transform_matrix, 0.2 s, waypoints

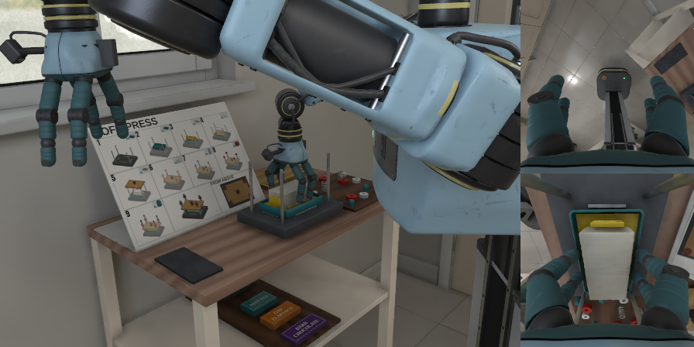R 269 -488 69, 0 0 -100, 77 -63 0, 73, tips 19 -45 131, 19 44 131, -19 44 131, -19 -44 131. L 495 87 346, 0 0 -100, 0 -100 0, 112, tips 19 66 131, 19 -66 131, -19 -66 131, -19 66 131. Base. Camera 214 658 489, 11 -95 -31, -99 -10 -3
right matrix: 0.632 0.775 0.000 0.269 0.775 -0.632 0.000 -0.488 0.001 0.000 -1.000 0.069; gripper: 0.073; thumb: 0.019 -0.045 0.131; index: 0.019 0.044 0.131; middle: -0.019 0.044 0.131; ring: -0.019 -0.044 0.131
left matrix: 1.000 0.000 -0.002 0.495 0.000 -1.000 0.002 0.087 -0.002 -0.002 -1.000 0.346; gripper: 0.112; thumb: 0.019 0.066 0.131; index: 0.019 -0.066 0.131; middle: -0.019 -0.066 0.131; ring: -0.019 0.066 0.131
base: 0.000 0.000 0.000

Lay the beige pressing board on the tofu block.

right matrix: 0.632 0.775 0.000 0.269 0.775 -0.632 0.000 -0.488 0.001 0.000 -1.000 0.072; thumb: 0.019 -0.046 0.131; index: 0.019 0.045 0.131; middle: -0.019 0.045 0.131; ring: -0.019 -0.045 0.131
left matrix: 1.000 0.000 -0.001 0.495 0.000 -1.000 0.001 0.087 -0.001 -0.001 -1.000 0.347
